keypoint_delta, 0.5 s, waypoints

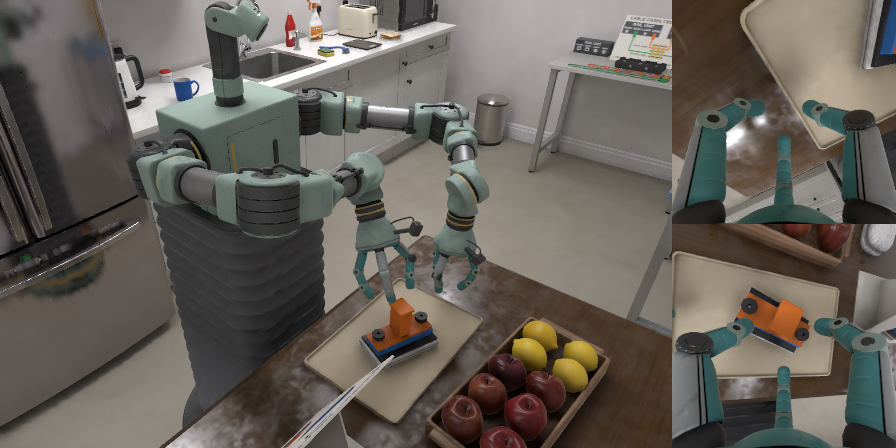R 105 661 769, 24 85 -46, -88 -1 -48, 77, tips 0 -47 147, 40 23 146, -41 23 146. L 253 747 898, -9 99 -10, -65 -13 -75, 50, tips 0 32 147, 29 -17 146, -29 -17 146. Base. Camera 798, 0 55 84, 100 1 0

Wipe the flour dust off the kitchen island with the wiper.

R508524482491499496510500506t500507500i495496500m505497500 L496518498497500497503501503t500500499i499500500m500501500
